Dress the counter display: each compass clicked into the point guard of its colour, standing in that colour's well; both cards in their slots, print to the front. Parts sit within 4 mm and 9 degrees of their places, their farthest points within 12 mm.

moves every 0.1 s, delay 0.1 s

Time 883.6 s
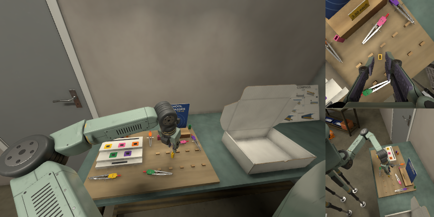C531 R515615345517595524582499443026e421566295

R500503501501500500500
hold
hold
R500505499500499500500
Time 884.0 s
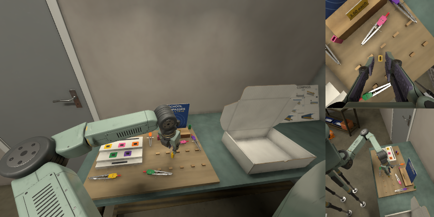C531 R515617345518595525582500443026e421568295

R501511499500498500500
R501517500500497500500
R501520500500497500500e499511503
R501517500
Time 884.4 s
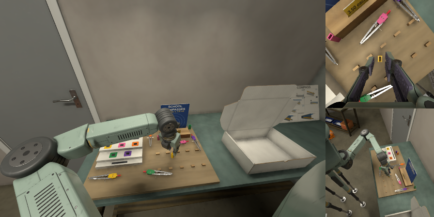C531 R515622345517595526584500445026e421569295

R500511500
hold
R500501500
hold
